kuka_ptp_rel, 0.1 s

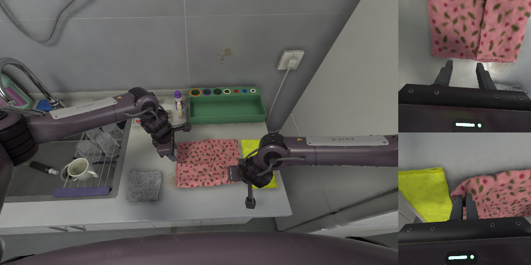R joints 67 50 -107 118 -51 -47 145, 386 -164 56, 35 0 -94, -1 100 0, 6. L joints 70 29 -95 83 -64 -10 -129, 483 77 60, 0 -17 -98, -100 -1 0, 45. Torso joints 822. Base. Camera 127 -4 721, 56 -3 -83, -5 -100 0

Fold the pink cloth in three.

R: PTP_REL {A1 -0.12, A2 -1.17, A3 0.89, A4 -2.03, A5 -1.96, A6 3.18, A7 0.62}
R: GRIP(6.6)
